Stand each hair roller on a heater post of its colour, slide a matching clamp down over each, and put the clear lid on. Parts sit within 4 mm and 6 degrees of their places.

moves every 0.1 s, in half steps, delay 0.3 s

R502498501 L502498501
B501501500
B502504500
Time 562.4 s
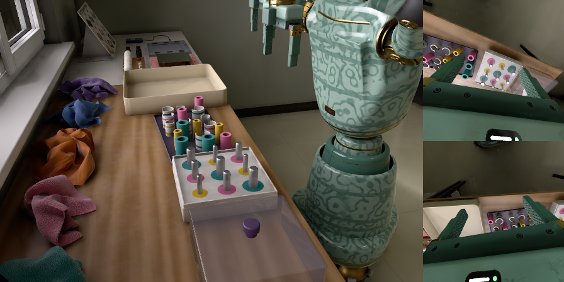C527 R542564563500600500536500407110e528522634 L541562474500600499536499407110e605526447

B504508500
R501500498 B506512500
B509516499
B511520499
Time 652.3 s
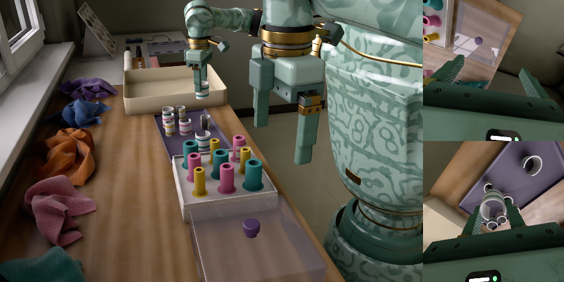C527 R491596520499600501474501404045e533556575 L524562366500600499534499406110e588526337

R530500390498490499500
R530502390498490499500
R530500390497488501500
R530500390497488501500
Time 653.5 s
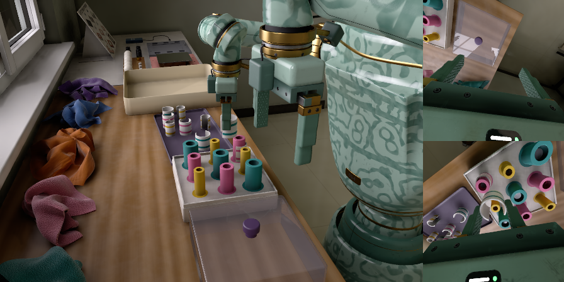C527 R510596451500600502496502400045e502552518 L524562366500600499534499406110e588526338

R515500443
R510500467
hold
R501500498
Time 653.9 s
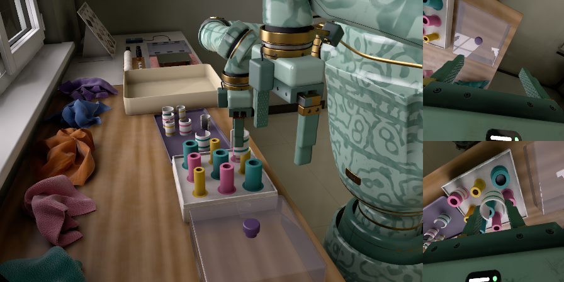C527 R515596432500600501503501400045e503551502 L524562366500600499534499406110e588526338

hold
hold
R515502501
R526506502
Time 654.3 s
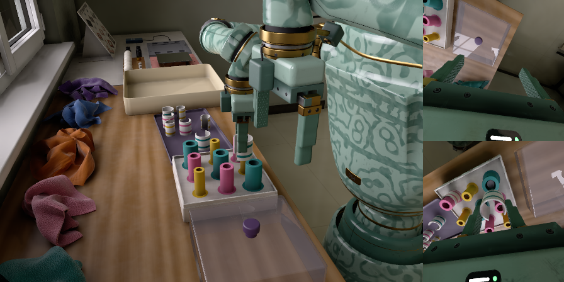C527 R515596429500600500503500400045e503552501 L524562366500600499534499406110e588526337

R530508502e499516493
R529508501
R520508501
R511506501
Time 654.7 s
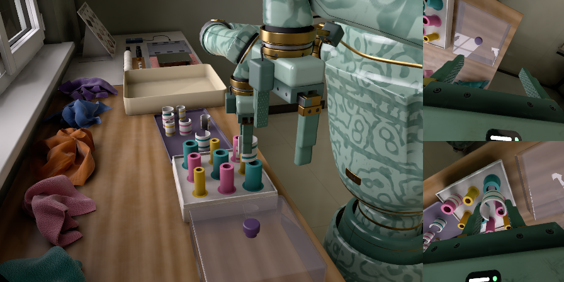C527 R520597430500600500503500400045e503553500 L524562366500600499534499406110e588526337

R504508502
R502512501
R502514501
R502516501
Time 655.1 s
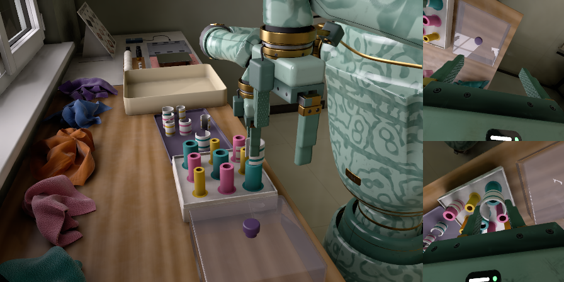C527 R522599430500600500503500400045e503555499 L524562366500600499534499406110e588526337

hold
hold
hold
R502518501
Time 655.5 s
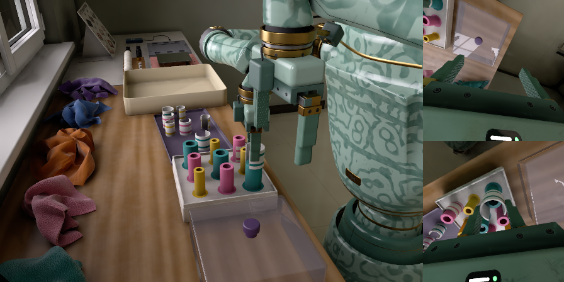C527 R522602430500600500503500400045e503557499 L524562366500600499534499406110e588526337

R502538501
R502554501
R500558500
R502548501
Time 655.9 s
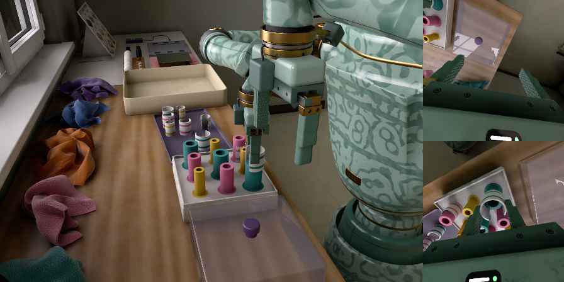C527 R522607430500600501503501400045e503559499 L524562366500600499534499406110e588526337

R502528501
R502512501
hold
hold
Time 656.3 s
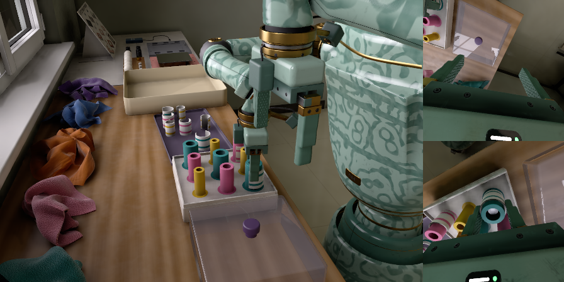C527 R522616430500600500502500400045e503565500 L524562366500600499534499406110e588526337

R502500501500500500510
R502500501500500500508
R500494500
R500466500e500486500
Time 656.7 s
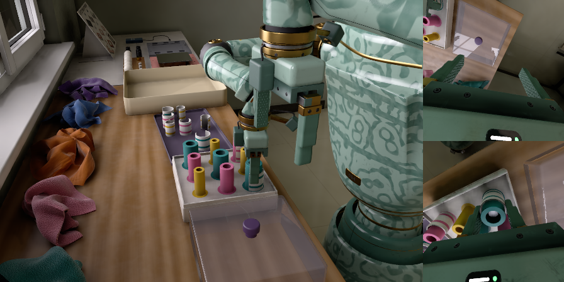C527 R522617430500600500502500400055e503566500 L524562366500600499534499406110e588526337

R499438502e499470502
R495434515500508500500
R487446531500518500500
R473468554500528500500
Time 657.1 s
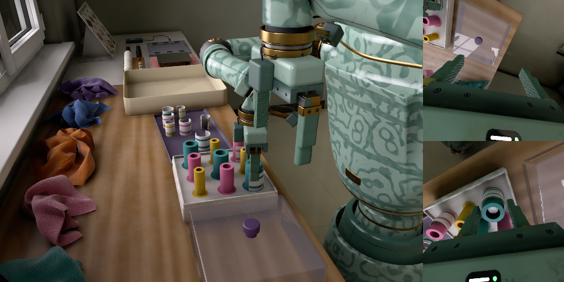C527 R522611430500600500503500400053e503562500 L524562366500600499534499406110e588526337

R465488574500534500504
R460498585500538500500
R460500585502538501500
R460500585502538501500
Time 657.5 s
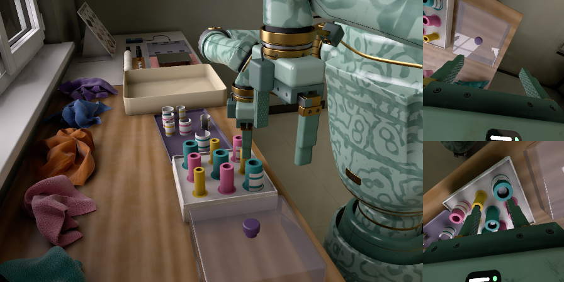C527 R516603443500600500481500402057e502559511 L524562366500600499534499406110e588526337

R461500583502536501500e515510583
R461502583502536501500
R461504583500538500500
R461506583500538500500
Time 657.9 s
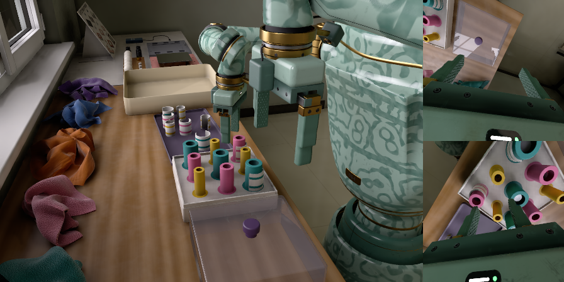C527 R508603458500600500457500410057e504560530 L524562366500600499534499406110e588526337

R461510583502536501500
R462516582502536501500
R463522580502538501500
R464530576502538501500
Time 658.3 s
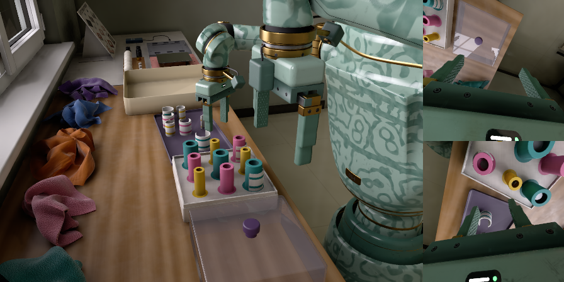C527 R499605476500600500434500425057e510562548 L524562366500600499534499406110e588526337

R467540571500536500500
R476550553500532500500
R486552533502526501500
R495534515502516501500
